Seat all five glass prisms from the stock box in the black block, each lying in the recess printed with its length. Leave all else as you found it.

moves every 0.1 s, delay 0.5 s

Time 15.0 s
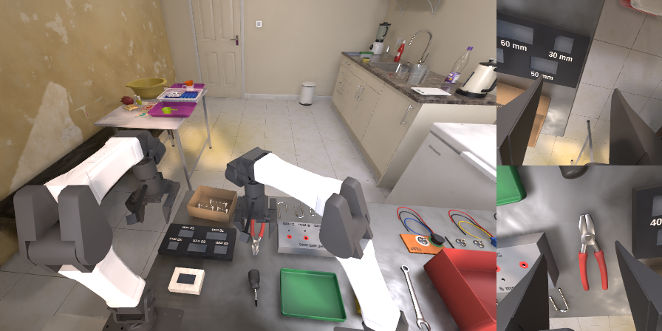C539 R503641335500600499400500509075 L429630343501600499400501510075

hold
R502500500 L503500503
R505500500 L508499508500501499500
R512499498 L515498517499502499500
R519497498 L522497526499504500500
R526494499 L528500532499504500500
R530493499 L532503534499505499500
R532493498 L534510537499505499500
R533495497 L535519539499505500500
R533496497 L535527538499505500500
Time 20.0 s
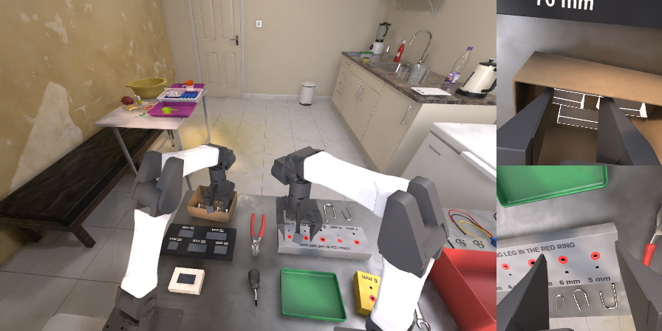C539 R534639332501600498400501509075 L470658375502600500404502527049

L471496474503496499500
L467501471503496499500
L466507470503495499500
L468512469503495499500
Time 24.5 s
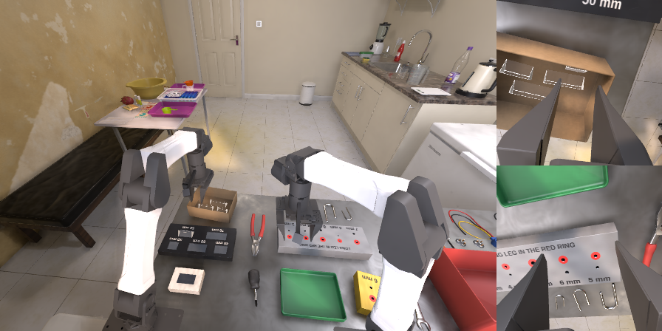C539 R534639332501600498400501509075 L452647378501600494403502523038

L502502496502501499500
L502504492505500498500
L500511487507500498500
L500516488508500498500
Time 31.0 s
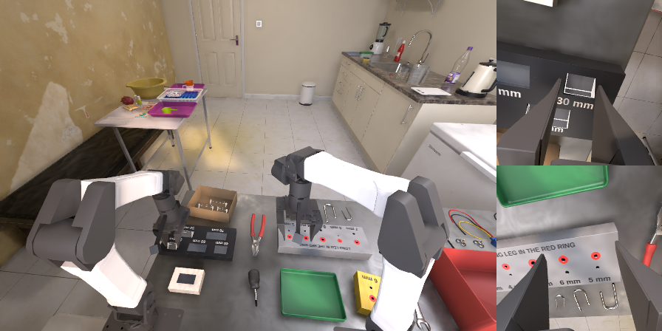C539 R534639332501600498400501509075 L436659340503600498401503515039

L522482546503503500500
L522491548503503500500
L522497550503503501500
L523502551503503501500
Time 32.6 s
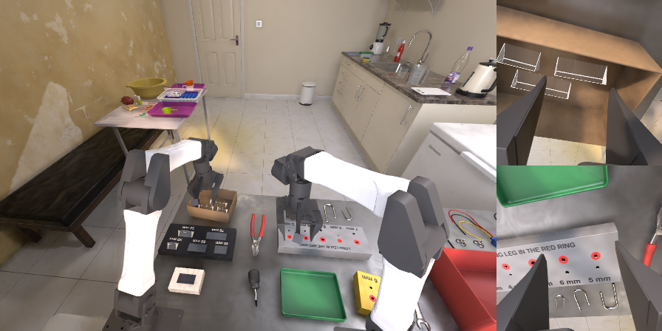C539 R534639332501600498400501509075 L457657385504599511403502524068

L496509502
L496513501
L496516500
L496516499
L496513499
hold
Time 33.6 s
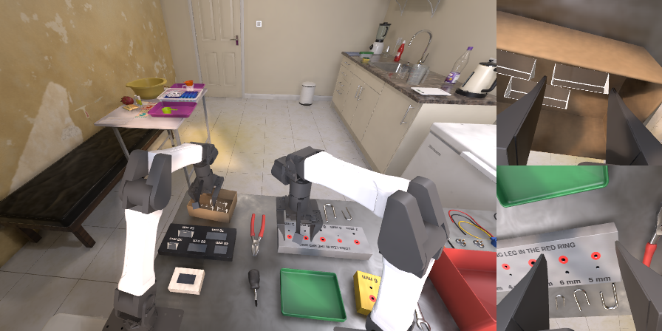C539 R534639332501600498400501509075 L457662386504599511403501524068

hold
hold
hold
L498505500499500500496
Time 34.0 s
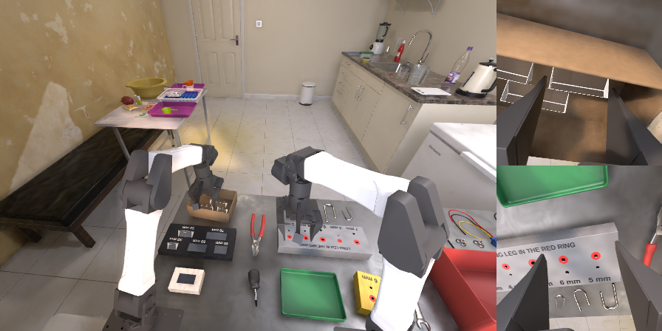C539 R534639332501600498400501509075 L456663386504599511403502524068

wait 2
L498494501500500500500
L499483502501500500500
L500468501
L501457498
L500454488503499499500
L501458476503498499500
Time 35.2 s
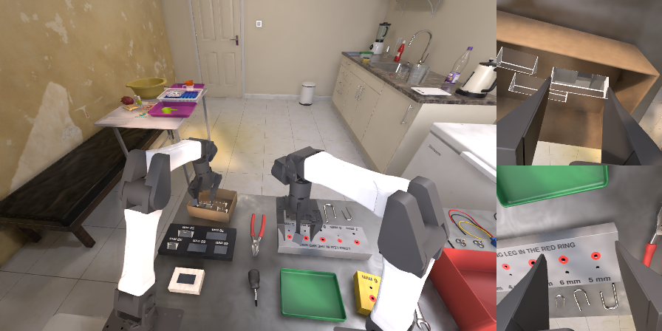C539 R534639332501600498400501509075 L457655384504600509403502524059

L501503452502497500500
L501508453502497499500
L502514454502497499500
L502519458502497500500
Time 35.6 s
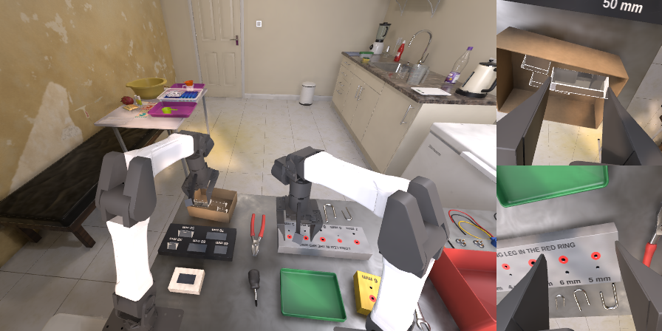C539 R534639332501600498400501509075 L457644375505599512403502522059

L501521468502498500500
L500520479
L500515490
L501509496
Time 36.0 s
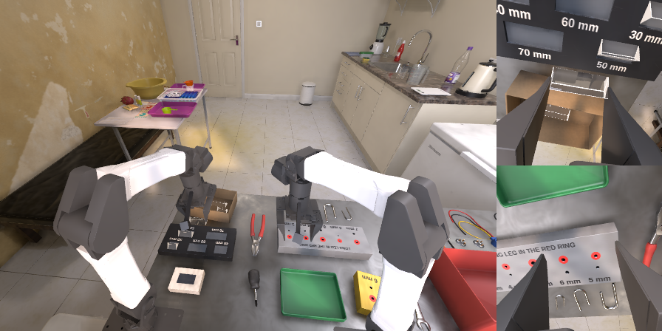C539 R534639332501600498400501509075 L457645353505599513402503518059

hold
hold
hold
L499505499498499501500
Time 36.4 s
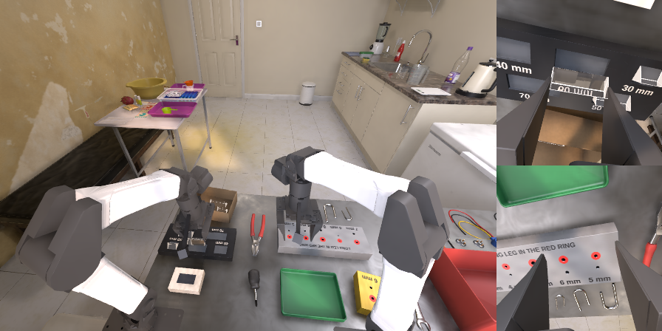C539 R534639332501600498400501509075 L458652341505599514401503515059

L499509498496499502500
L499511497495500502500
L499509498496500502500
hold
L499503500
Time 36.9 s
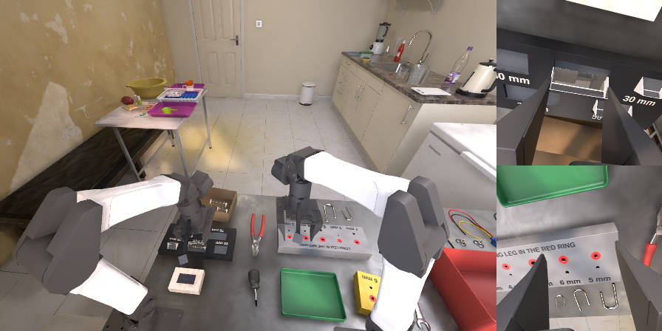C539 R534639332501600498400501509075 L458656339505599514401503515059

hold
hold
L500503500499500501510
hold
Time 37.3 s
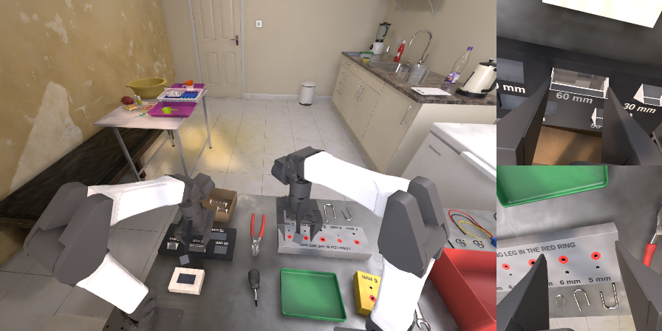C539 R534639332501600498400501509075 L458658338503600509401502515059

L500503500
hold
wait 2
L500497501501500500500
L500492502
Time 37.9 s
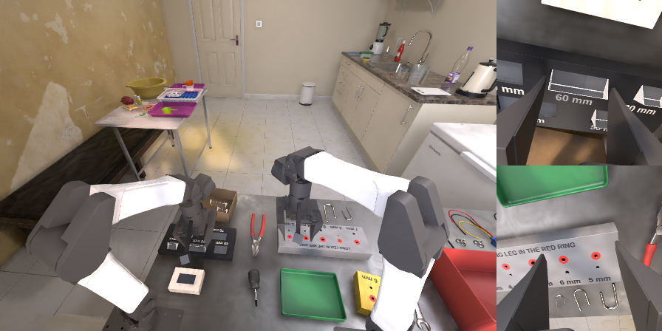C539 R534639332501600498400501509075 L458659338503600509401501515069

L501484504501500499500
L502476508
L505472517502502499500
L508471527501503499479
L513476537501504500500
L516483544500505500500
L517491548500506500500
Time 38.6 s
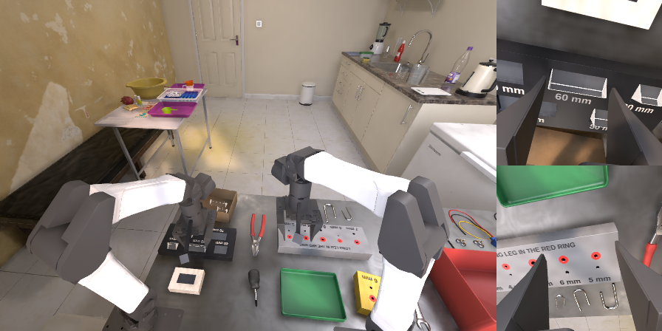C539 R534639332501600498400501509075 L457658338502600508401501515069

L517496549501506499500
L517501548501506499500
L516506547501506500500
L514514543501506500500
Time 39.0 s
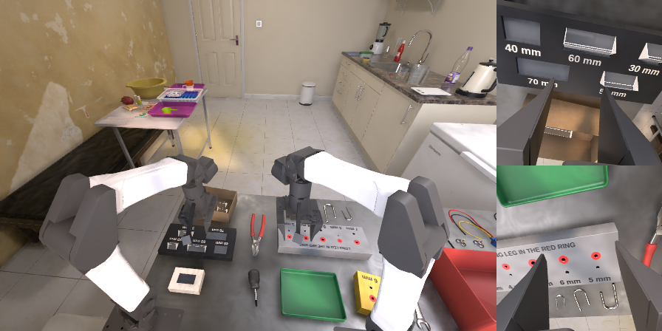C539 R534639332501600498400501509075 L461646348504599510402502518048

L512522535500504500500
L507529522499503500500
L503533511
L500527504
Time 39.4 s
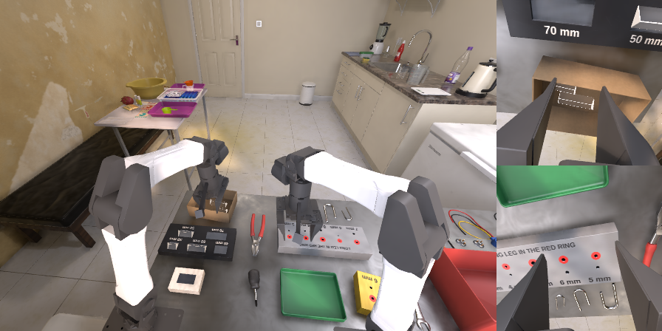C539 R534639332501600498400501509075 L468644367506599512404502526048

L500521501
hold
hold
L498507498
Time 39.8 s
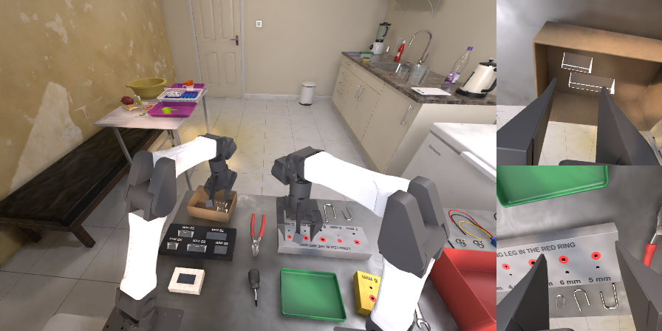C539 R534639332501600498400501509075 L473651380506599513405502532048

hold
L499507498
L501508498
L503511498
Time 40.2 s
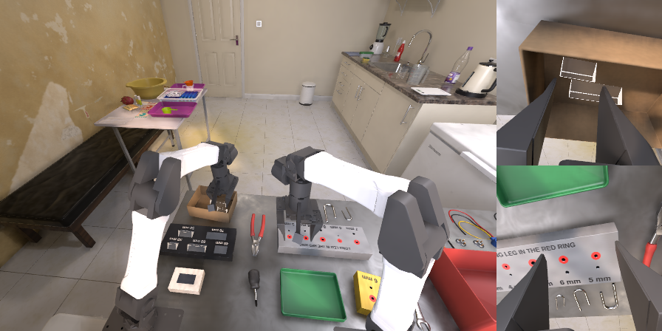C539 R534639332501600498400501509075 L474657382507599514406502533048

L503515498
L502516498
L502515497
L503512498
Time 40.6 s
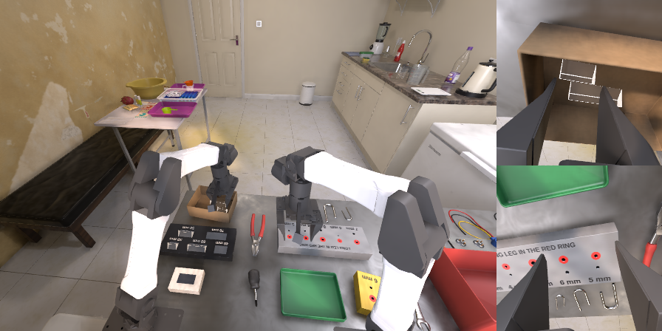C539 R534639332501600498400501509075 L474658381506599514406502533048

L502509498
hold
hold
L502506497
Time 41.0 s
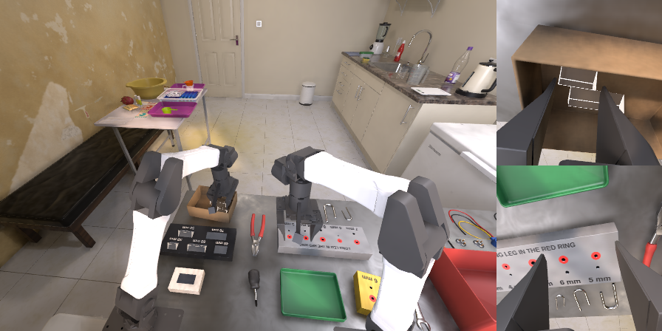C539 R534639332501600498400501509075 L474661381506599514406502533048

L502506497499500500489
hold
hold
L502505498499500500496
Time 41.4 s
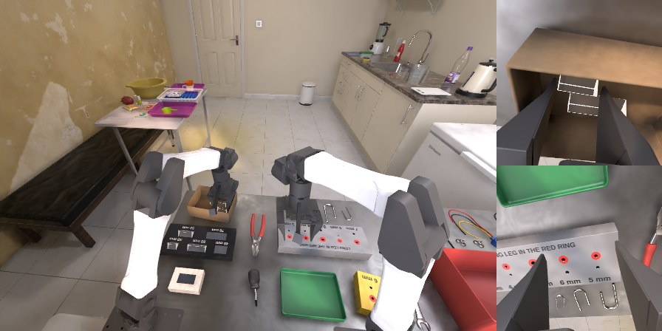C539 R534639332501600498400501509075 L474663381507599514406502533048

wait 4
L502492499500500500500
L502479500501500499500
L503462496502499499500
L503449488503498499500
L503446474503496499500
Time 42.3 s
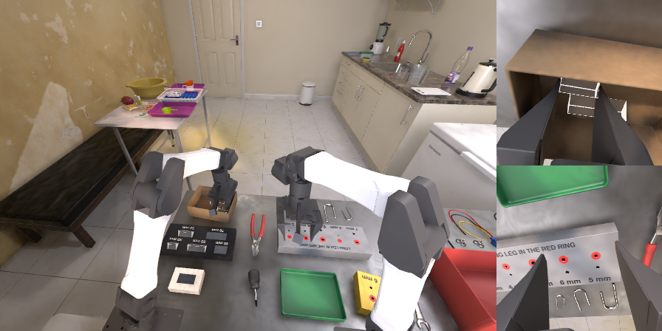C539 R534639332501600498400501509075 L474663381507599514406502533039

L504454462503495498500
L504471453502495498500
L503488449501494499500
L503504449500494500500
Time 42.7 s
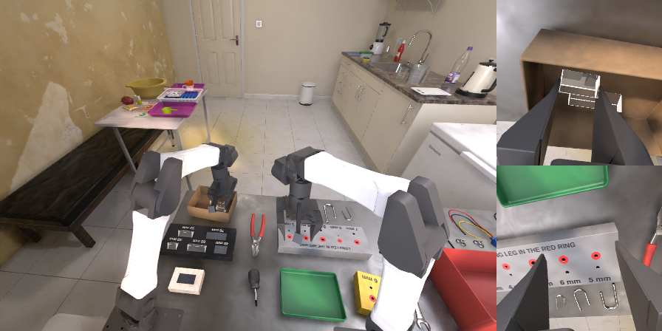C539 R534639332501600498400501509075 L474656379506599512405501532039

L504512451501494500500
L504520452501494499500
L504523456502495499500
L503524466502496499500
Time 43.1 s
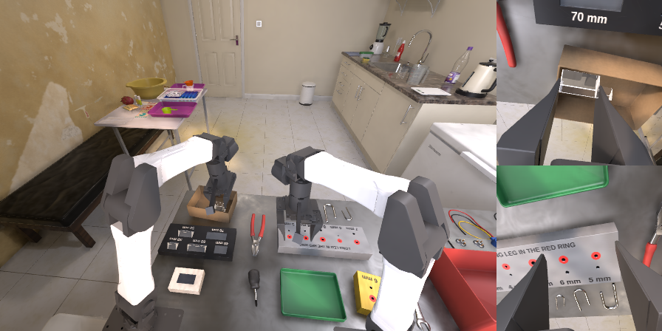C539 R534639332501600498400501509075 L476641364508598516404503526039

L502521478502497499500
L501516489
L501510495
L501505498
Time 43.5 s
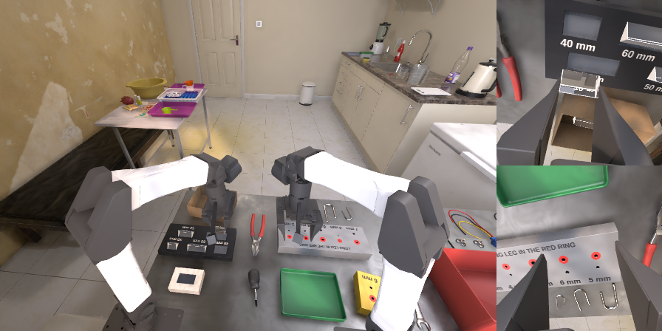C539 R534639332501600498400501509075 L477647345507599515402504518039

hold
hold
hold
L500502499499500500500
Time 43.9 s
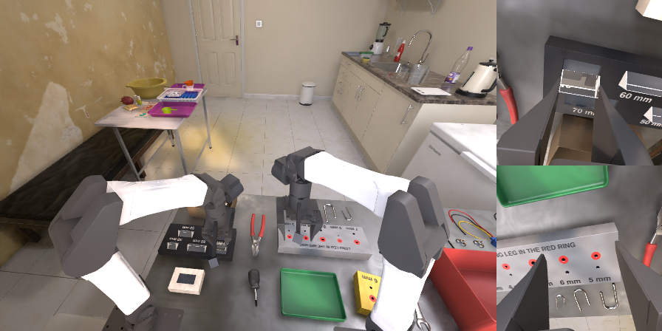C539 R534639332501600498400501509075 L478655337507598516401504515039

L500505499498500501500
L500507498497500502500
L500507498497500502500
L500506498498500502500
L500505498498500502500
hold
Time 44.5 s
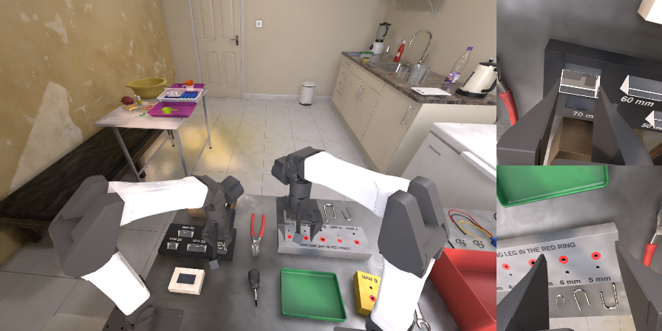C539 R534639332501600498400501509075 L478656337507598516401505515039

hold
L501502499499500500510
hold
hold
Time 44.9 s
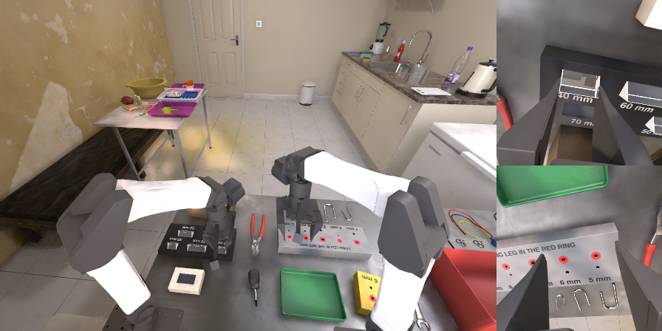C539 R534639332501600498400501509075 L478658336505599513401503515039

hold
L501496500500500500526
L502488502501500499500
L500478509502500499500
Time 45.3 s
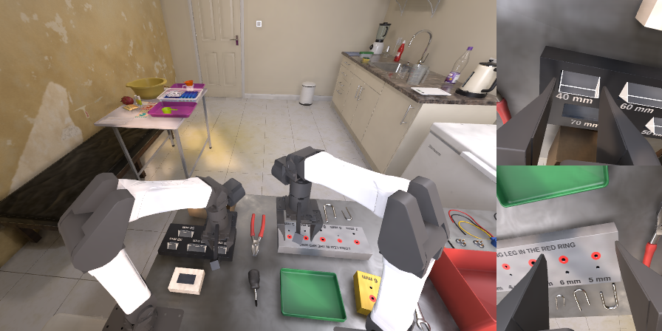C539 R534639332501600498400501509075 L478659336504599513401503515049

L498470518503501499500
L495471533504502499500
L491478545505503499500
L490488552505504500500
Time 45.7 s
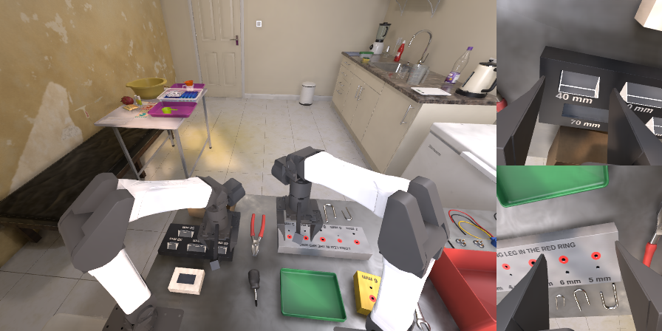C539 R534639332501600498400501509075 L478658336504599512401502515075

L490496553505505500500
L491500556506505499500
L492503558507505499500
L492508560507505499500
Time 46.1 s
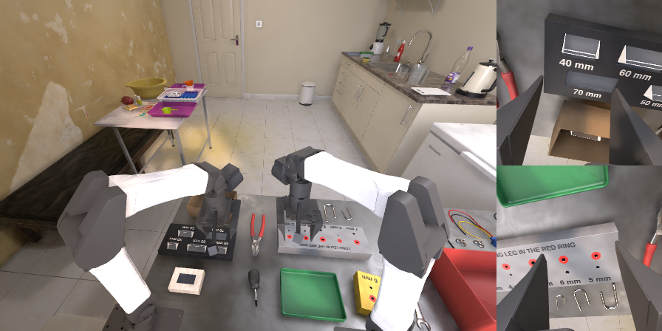C539 R534639332501600498400501509075 L477648345506598516402503517075

L491516559506505499500
L491523552505504498500
L493526541505503499500
L495522525503502499500
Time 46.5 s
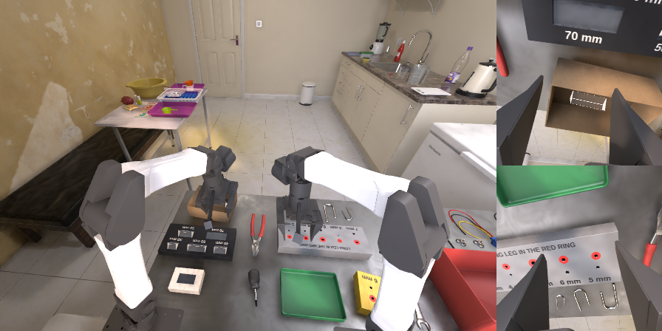C539 R534639332501600498400501509075 L473647365508597524403502524075

L497515514
L499509506
hold
hold
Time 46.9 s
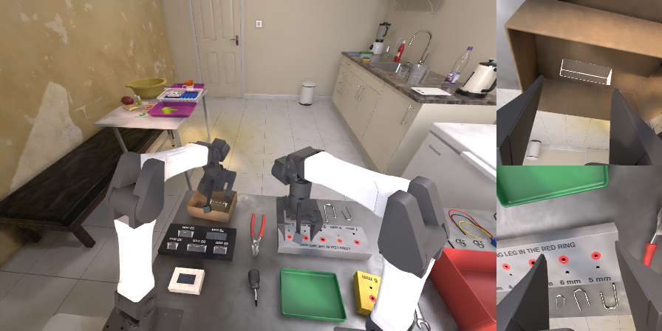C539 R534639332501600498400501509075 L470652385510595530404501529075

hold
L498508500
L498512499499501501500
L498516498
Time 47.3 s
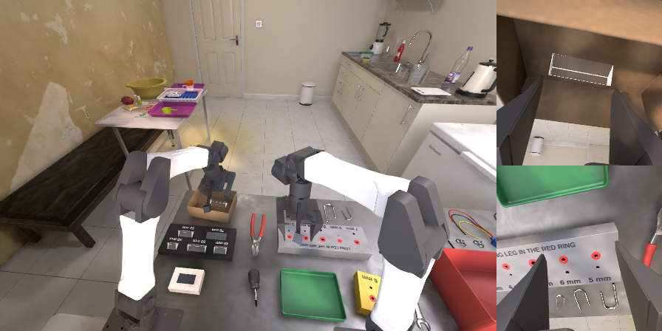C539 R534639332501600498400501509075 L469657391512594533405501531075

L498517498
L498516499
L498513500
hold
hold
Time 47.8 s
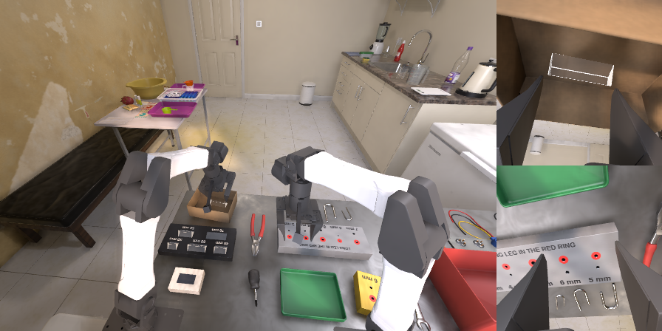C539 R534639332501600498400501509075 L469658391512593534405501531075

hold
L499506499499500501492
hold
hold
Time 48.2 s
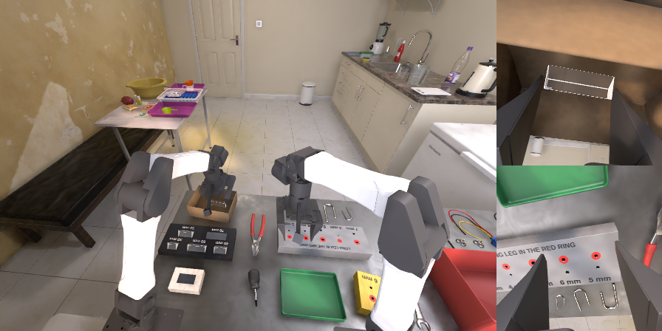C539 R534639332501600498400501509075 L469662391511593534405500531075

L498506499499500500496
hold
hold
L501496499500500500500
L503485497501500500500
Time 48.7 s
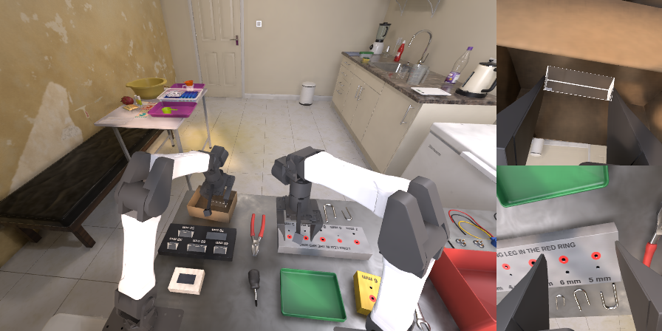C539 R534639332501600498400501509075 L469662391512593534405500531069

L502470493501499500500
L505457489503498499500
L507452481504497498500
L507458472504497498500
L506472462502495499500
L504488453501494499500
L503498448500494500500
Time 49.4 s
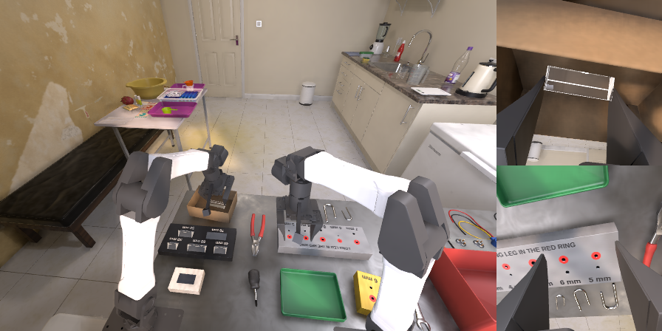C539 R534639332501600498400501509075 L469660389510594531405500531069

L503501450501494500500
L504505457502495499500
L503511464502495498500
L502517472
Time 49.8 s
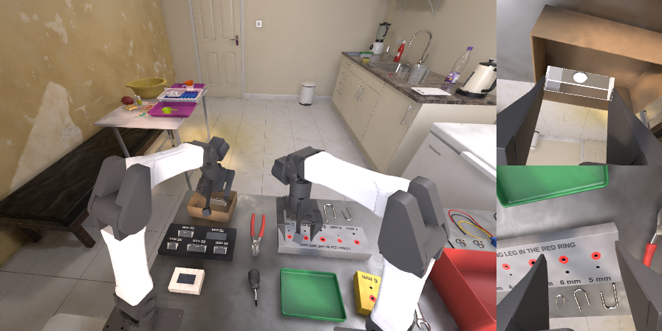C539 R534639332501600498400501509075 L471645379511593535404501527069

L502520480502497499500
L502517489
L501511495
L501505499
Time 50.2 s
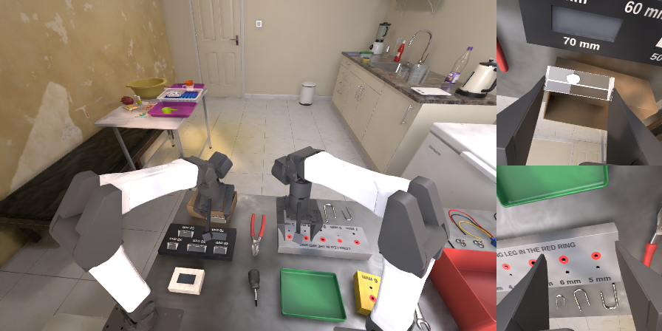C539 R534639332501600498400501509075 L473647357509593535402502519069

hold
hold
hold
L500500502501500501500
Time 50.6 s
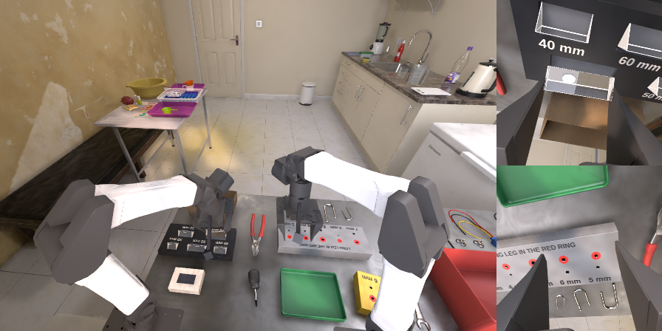C539 R534639332501600498400501509075 L473655350508593536401503515069

L499502502500499501500
L500504501499499502500
L500506500498500502500
L499506500
L500504500499500501500
hold
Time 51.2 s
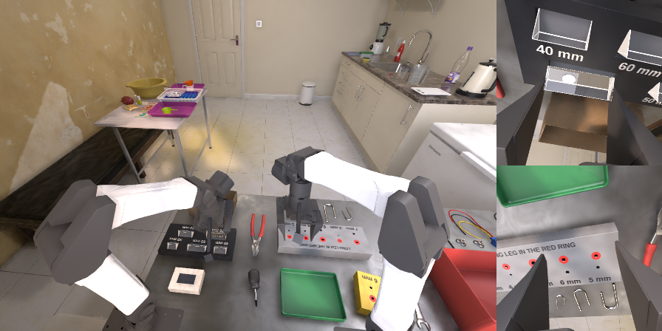C539 R534639332501600498400501509075 L473656350508593536401502515069

hold
L500502500499500501510
hold
hold
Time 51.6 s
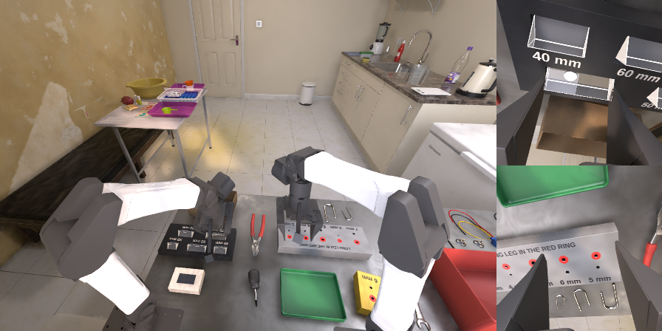C539 R534639332501600498400501509075 L473658349506594534401501515069

hold
hold
hold
L502489500501500500500
L503476498501500499500
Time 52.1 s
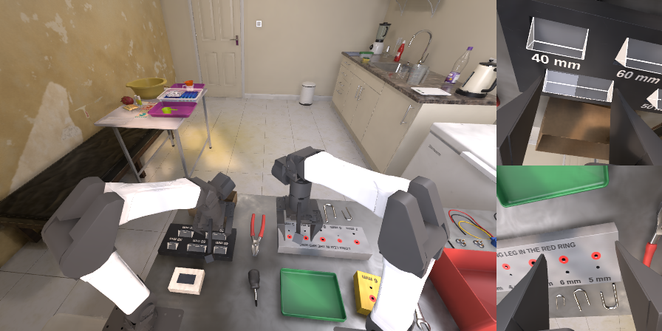C539 R534639332501600498400501509075 L473658349505594533401500515075

L503462494
L502455490501500498500
L501460488
L499471489
L499484492
hold
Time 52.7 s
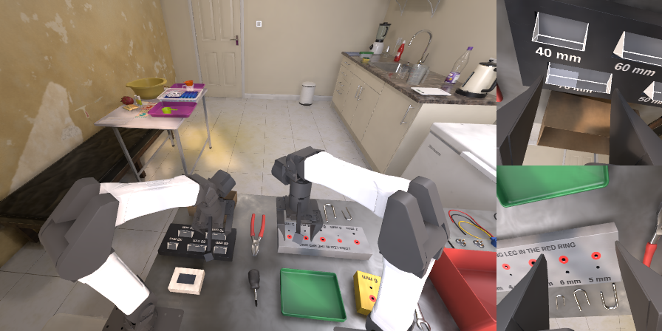C539 R534639332501600498400501509075 L473655349505594533401500515075

hold
L502495501501500499500
hold
L501496500
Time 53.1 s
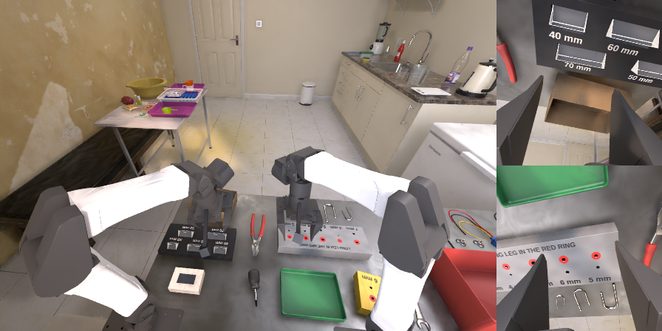C539 R534639332501600498400501509075 L473641344506594533401501515075

hold
hold
hold
hold
hold
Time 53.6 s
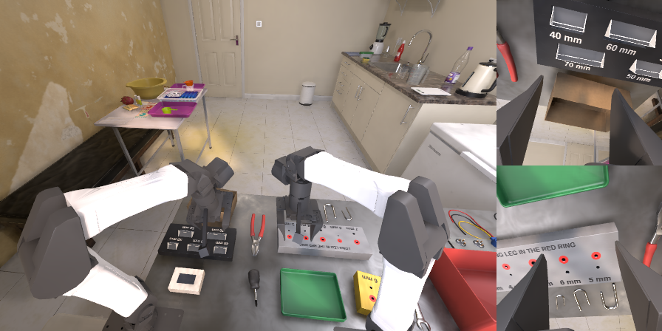C539 R534639332501600498400501509075 L473641344507594533401502515075

hold
hold
hold
hold
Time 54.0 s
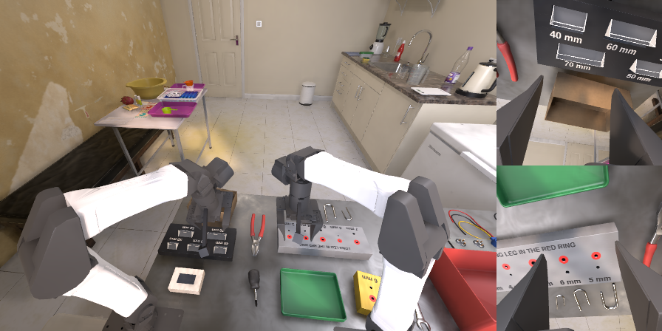C539 R534639332501600498400501509075 L473640344507594533401502515075

hold
hold
hold
hold
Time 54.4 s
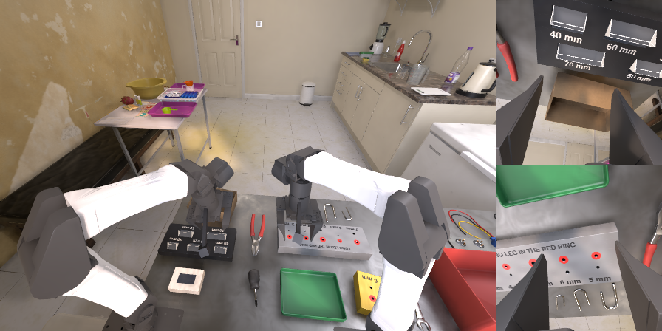C539 R534639332501600498400501509075 L473640344507594533401502515075

done
